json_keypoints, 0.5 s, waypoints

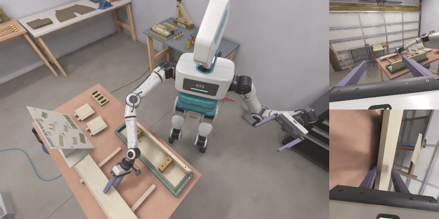R 782 -350 54, 75 -35 -56, 51 -24 83, 51. L 352 372 340, 67 -74 -7, -74 -68 1, 128. Base. Camera 810 16 1015, -56 -20 -81, -32 95 -2
{"right": {"points": [692.2, -307.8, 121.1, 764.0, -341.8, 24.4, 800.0, -358.7, 83.2]}, "left": {"points": [271.4, 460.7, 349.1, 297.7, 322.4, 341.6, 406.8, 422.4, 339.4]}, "base": [0.0, 0.0, 0.000]}

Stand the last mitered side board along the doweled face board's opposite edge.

{"right": {"points": [687.6, -305.0, 136.4, 770.1, -344.0, 50.8, 799.0, -357.4, 113.8]}, "left": {"points": [270.9, 460.7, 349.4, 297.4, 322.5, 341.7, 406.3, 422.7, 339.6]}}
